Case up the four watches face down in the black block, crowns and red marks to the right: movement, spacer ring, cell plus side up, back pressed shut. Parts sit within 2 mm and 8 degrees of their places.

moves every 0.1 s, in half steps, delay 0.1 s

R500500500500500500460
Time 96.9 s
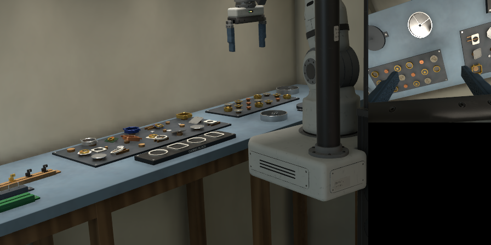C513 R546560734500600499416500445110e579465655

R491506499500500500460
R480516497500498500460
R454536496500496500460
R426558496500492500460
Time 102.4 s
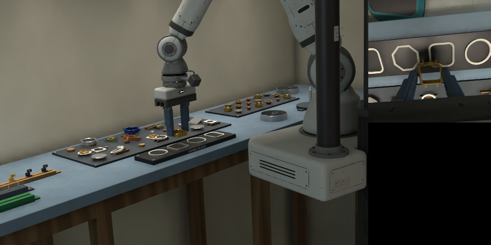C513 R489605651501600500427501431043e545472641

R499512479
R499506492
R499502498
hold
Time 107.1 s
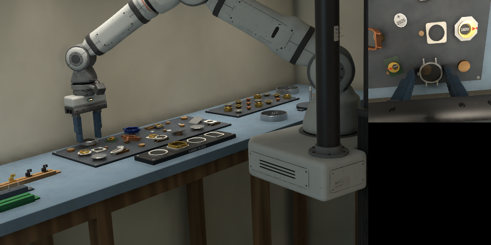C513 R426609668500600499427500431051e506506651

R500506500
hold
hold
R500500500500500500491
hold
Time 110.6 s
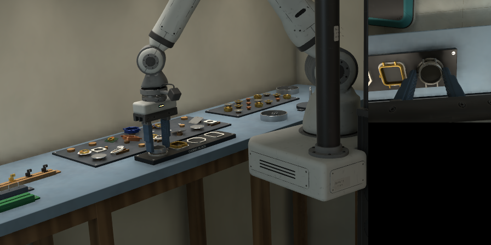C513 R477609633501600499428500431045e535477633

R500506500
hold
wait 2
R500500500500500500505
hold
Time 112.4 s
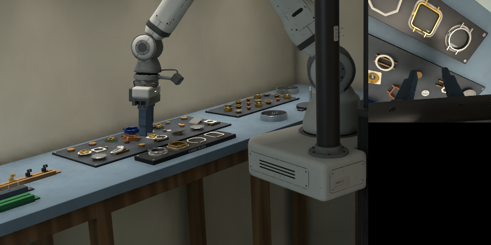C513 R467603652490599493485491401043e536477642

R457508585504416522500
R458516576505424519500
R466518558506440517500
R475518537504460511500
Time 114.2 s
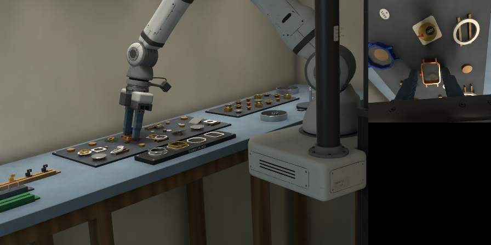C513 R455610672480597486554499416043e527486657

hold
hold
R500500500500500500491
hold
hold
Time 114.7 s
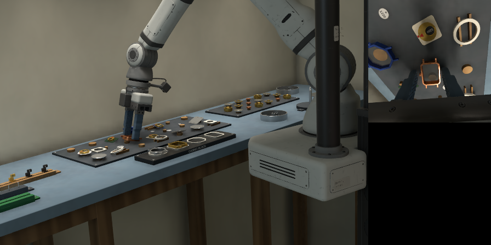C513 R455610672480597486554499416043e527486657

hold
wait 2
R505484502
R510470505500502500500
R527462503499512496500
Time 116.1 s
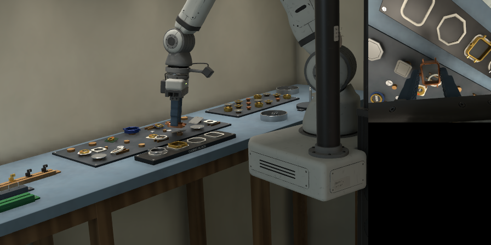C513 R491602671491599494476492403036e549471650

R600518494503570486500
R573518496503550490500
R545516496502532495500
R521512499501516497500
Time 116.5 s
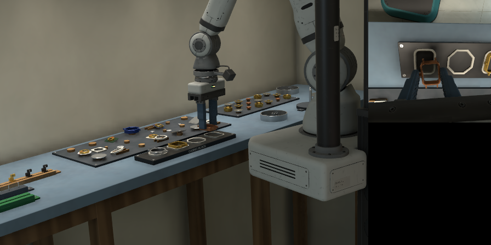C513 R512605669499600499433499426036e557468648

R506508500
hold
hold
hold
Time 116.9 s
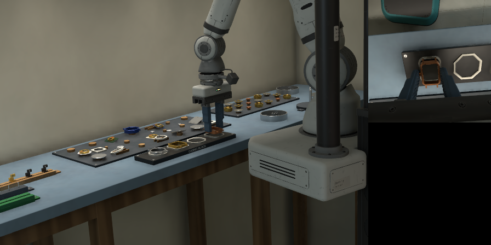C513 R514607669500600499428500431036e557468648

R500506500
R500512500
R500512500
R500508500
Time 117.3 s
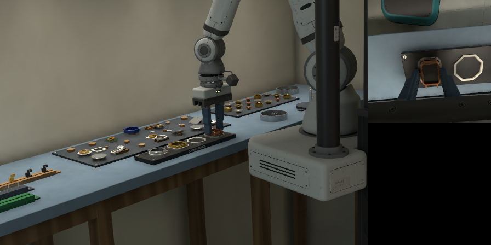C513 R514609669501600499428500431036e555468649

R500506500
hold
R500502500
hold
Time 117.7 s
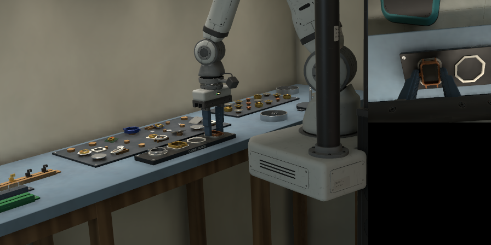C513 R514610669500600499428500431036e554469650

hold
R500500500500500500505
hold
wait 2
R500492500
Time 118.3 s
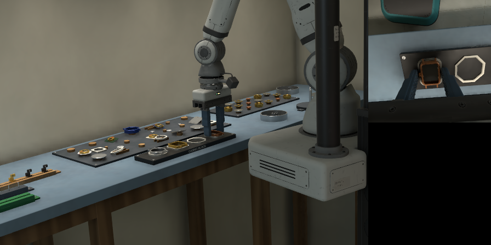C513 R514610669500600499428500431041e554469650

R502478499
R493468503
R479468508
R450474521500500500511
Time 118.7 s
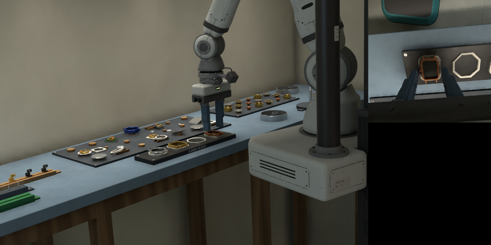C513 R514605669500600499428500431041e557468648

R418484533
R397492543
R389498546
R391498545
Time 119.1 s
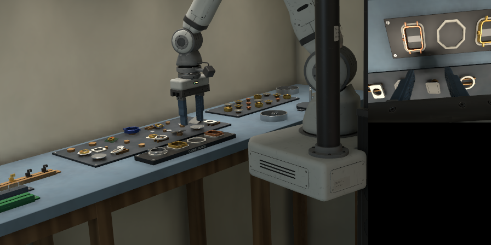C513 R497603676501600499428500431052e551470651

R390500544
R390502544
R388504544
R397506543
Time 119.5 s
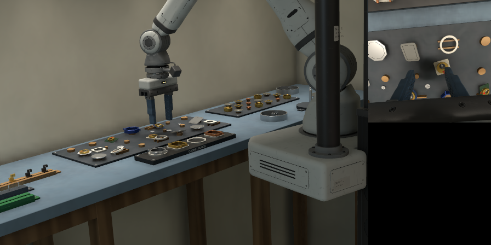C513 R474603686501600499428500431052e537479657

R407512537
R428516529500502500500
R450516521
R473512512
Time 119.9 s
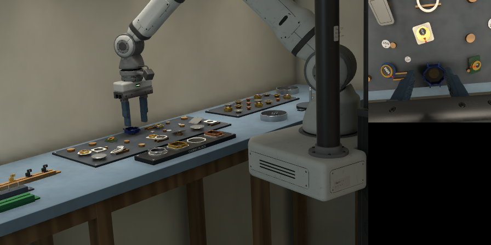C513 R456606693501600499427500431052e525490662

R489508504
hold
hold
R502500499
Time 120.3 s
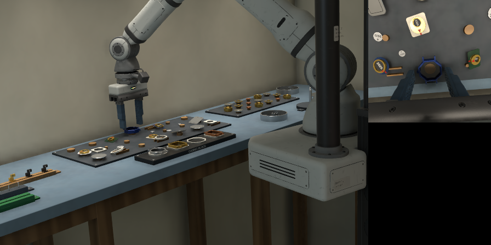C513 R454607694501600499427500431052e522493663

hold
hold
R500506500
R500512500
R502514499500498500500
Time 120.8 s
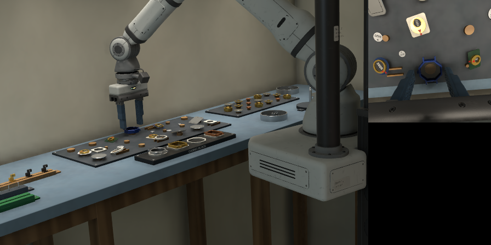C513 R454608694501600499427500431052e522493663

R500510500
hold
R500502500
hold
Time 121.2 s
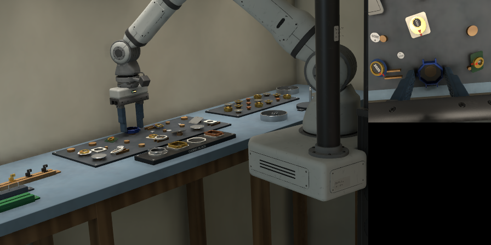C513 R454610694501600499428500431052e521494664

R502500499500500500491
R500500500
hold
hold
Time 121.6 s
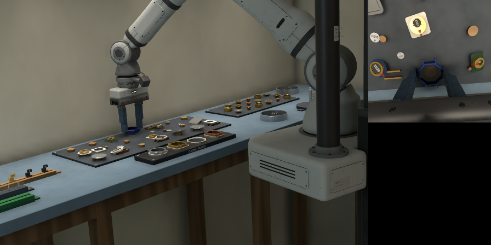C513 R454610694501600499428500431046e521494664

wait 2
R500484500
R502470499
R512462491
R526468479
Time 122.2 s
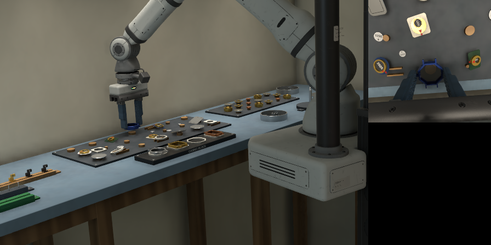C513 R454606694501600499428500431046e522493663

R553478459
R574486442
R586494433
R588498433
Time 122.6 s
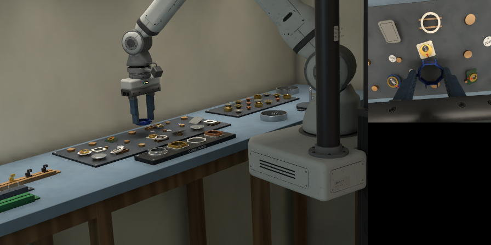C513 R466602685500600499428500431046e530484658

R588500433
R588500433
R588502433
R586506433
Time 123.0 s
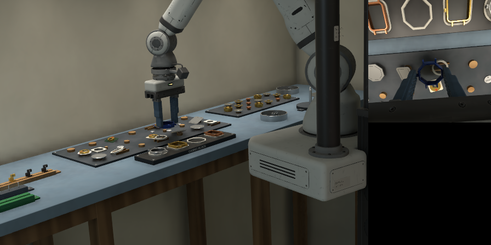C513 R484602671501600499428500431046e541475650

R579512438
R568516449
R548518463
R530518478497500499500
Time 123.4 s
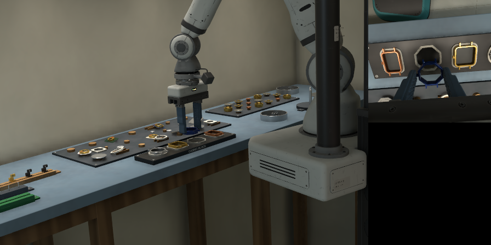C513 R499605659501600499428500431046e550470644

R513514489
R503508497499500498500
hold
hold
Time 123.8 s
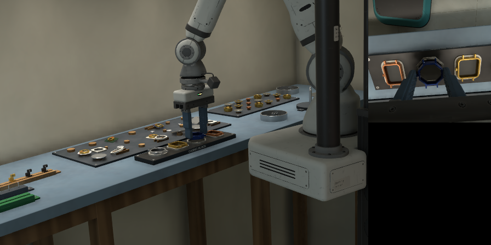C513 R502607657502600499428500431046e550470644

hold
R500506500
R500510500501500502500
R500512500
R502510499
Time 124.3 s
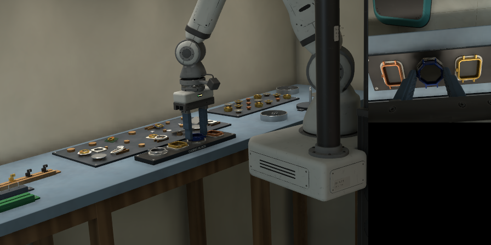C513 R502609657501600499428500431046e548470644

R502506499502500499500
R500504500
hold
hold
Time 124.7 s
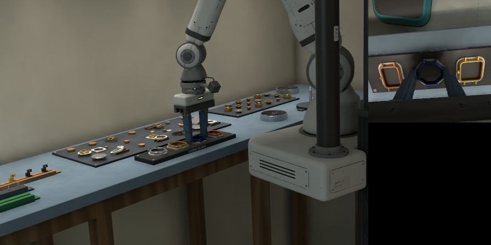C513 R502610657501600500428501431046e547471644

R500500500500500500510
R500500500500500500505
hold
hold
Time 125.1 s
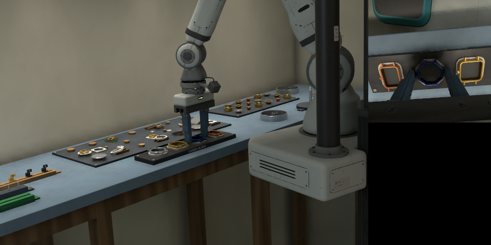C513 R502610656501600500428501431056e547471644

R500500500
hold
R500492500
R500478500
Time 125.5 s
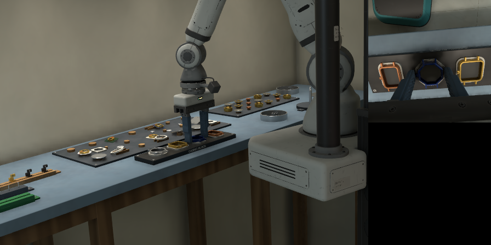C513 R502610656501600500428501431051e547471644

R493468505
R483466513
R459472533500498500481
R432482553
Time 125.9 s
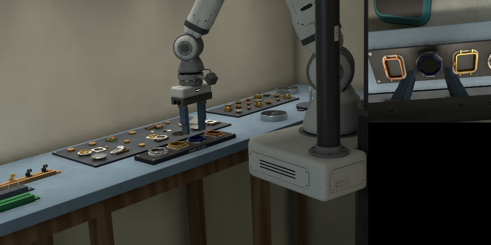C513 R500604658501600500428501431051e551469643

R414494567500498500500
R407504571
R412512567501498502500
R420520560
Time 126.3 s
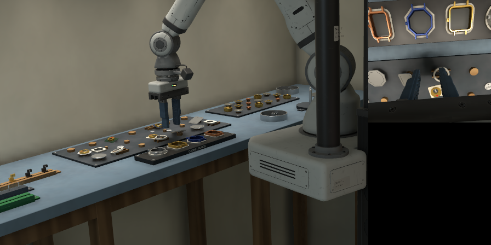C513 R482603672501600499429500430032e542474649

R439524547500498500500
R459526533
R477520517
R490512508
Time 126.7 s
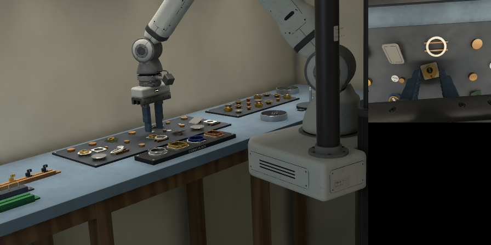C513 R471608681502600499430500429032e532482656

R498504501
hold
hold
hold
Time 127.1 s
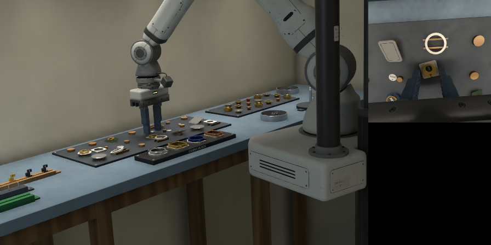C513 R470609681501600499430500429032e530484657

R500506500
R502512499
R502514499
R500512500501498502500
hold
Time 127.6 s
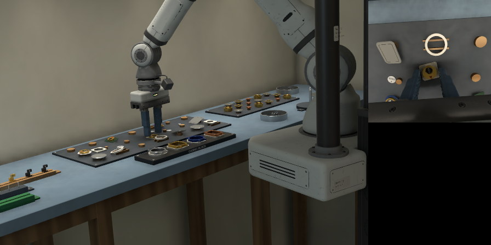C513 R470611681501600499430500429032e529484657

R500504500500500500500
hold
hold
hold
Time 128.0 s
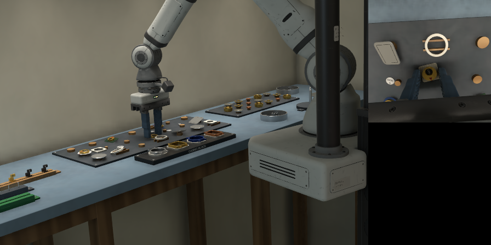C513 R470612681501600499430500429032e529485657

R500498500500500500491
hold
hold
hold
hold
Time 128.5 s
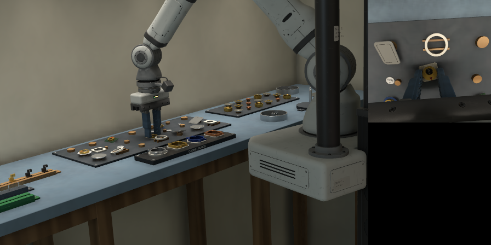C513 R470612681501600499430500429025e529485657

hold
R502484499
R502468499500502500500
R505456492500510500500
R511456483500522500500
R517466466500546500500
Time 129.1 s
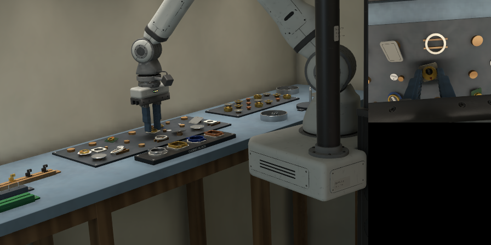C513 R471607681501600499428500430025e532482656

R525480452500566500500
R528494443500576500500
R528498444500578500500
R528500444500580500500
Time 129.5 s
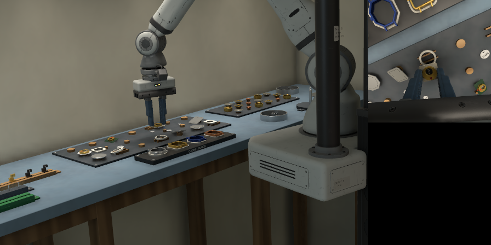C513 R475602672501600500406500465025e537477651

R530500444500580500500
R529500442500580500500
R529500442498578501500
R528502444498578501500
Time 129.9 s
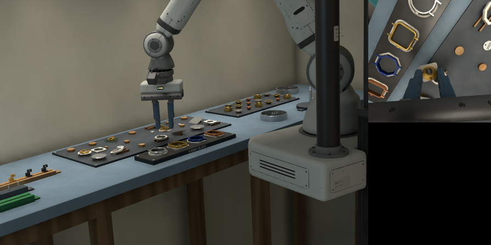C513 R481602660501600500402501520025e541474645

R529506446498578501500
R526510450500572500500
R522514455499562498500
R516516468499546498500
